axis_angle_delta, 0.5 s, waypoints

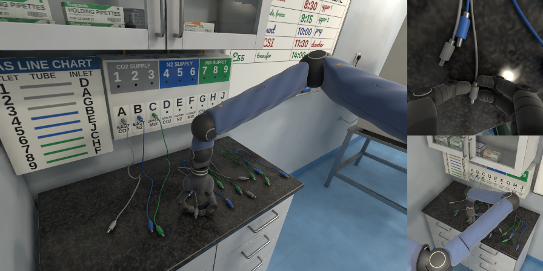R 739 -212 3, -4 6 -100, -79 -61 -1, 12, tips 0 -19 159, 15 13 160, -15 16 160. Base. Camera 412 258 644, 50 -73 -47, -80 -59 7

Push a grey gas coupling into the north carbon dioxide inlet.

position: 0.0 0.1 -0.1; rotation: 0.93 0.31 0.21 0.2; gripper: 0.0; thumb: 0.0 1.5 -0.8; index: 0.0 -1.1 -0.5; middle: 0.0 -1.1 -0.6
